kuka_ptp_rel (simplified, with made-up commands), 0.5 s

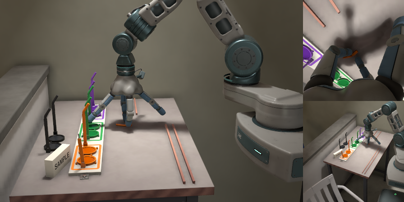R joints 72 -49 27 111 0 42 -114, 451 -300 24, 0 0 -100, -2 100 0, 18, tips 0 -18 157, 124 0 138, 0 19 157, -124 0 138. Torso joints 546. Base. Camera 657 936 494, -22 -93 -31, -97 23 0

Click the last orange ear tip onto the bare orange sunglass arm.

PTP_REL {A1 -0.10, A2 0.11, A3 0.99, A4 0.16, A5 -0.01, A6 -1.13, A7 0.00}
GRIP(12.4)
SET_thumb({thumb_x 0.0, thumb_y 5.5, thumb_z 0.6})
SET_middle({middle_x 0.0, middle_y -5.0, middle_z 0.5})
